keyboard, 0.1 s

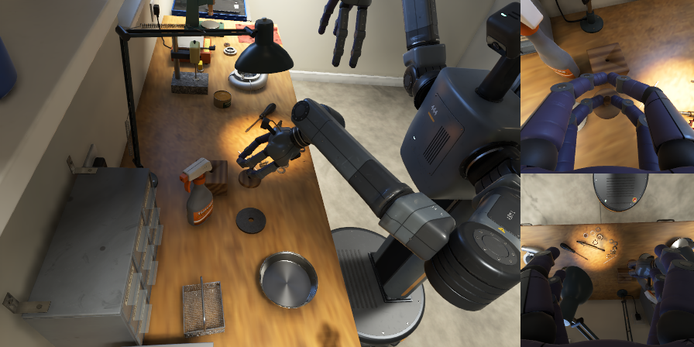R 247 375 840, 0 100 0, 8 0 -100, 151, tips 22 -87 176, 22 87 176, -22 87 176, -22 -87 176. L 39 676 670, -65 74 16, 23 0 97, 0, tips 22 8 175, 22 -9 175, -22 -14 176, -22 15 176. Camera 811, 8 73 68, 99 -11 0

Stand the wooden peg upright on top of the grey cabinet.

L> a4 r23 s6
